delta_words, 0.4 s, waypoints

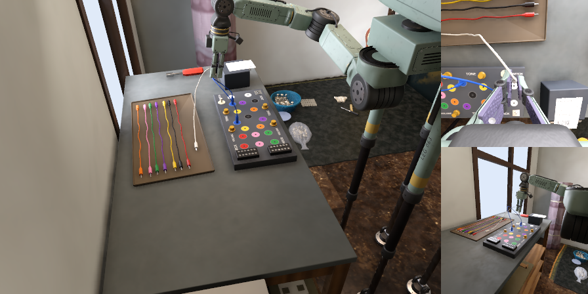R -47 587 1169, -15 99 -2, -16 -1 99, 10. Base. Camera 728, -3 63 78, 100 5 0

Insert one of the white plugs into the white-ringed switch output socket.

R right 48 down 25 away 7 tipleft 1 close 4 B500500500
